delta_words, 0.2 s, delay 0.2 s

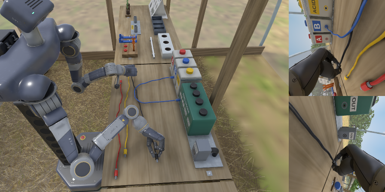R 59 794 375, 5 68 -73, 100 0 7, 4, tips 15 32 124, 17 57 125, 6 43 68, -10 41 60, -21 40 54. L -88 794 976, -2 68 73, -100 0 -3, 3, tips 15 -34 124, 16 -59 126, 7 -44 64, -9 -41 57, -21 -41 52. Base. Camera 845, 0 72 69, 100 0 0

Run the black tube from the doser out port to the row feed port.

R right 7 up 31 tipnear 1 ccw 13 tipright 2 close 4t502506498i499494498m500501497r500501498l500501498 L left 33 up 31 near 23 tipaway 1 cw 13 tipright 2 close 3t501484495i503517494m500499499r499499499l500500499 B500500500
